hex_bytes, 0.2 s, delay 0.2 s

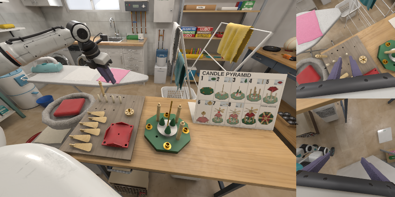R 470 378 -194, 0 100 0, 86 0 -51, 128. L -208 301 532, 17 94 30, 88 -1 -47, 31. Base. Head 31 39. Camera 510, 0 63 78, 100 0 0

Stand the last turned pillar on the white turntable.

8008008008008008000008455818B081D8077CBC2A800800800800800
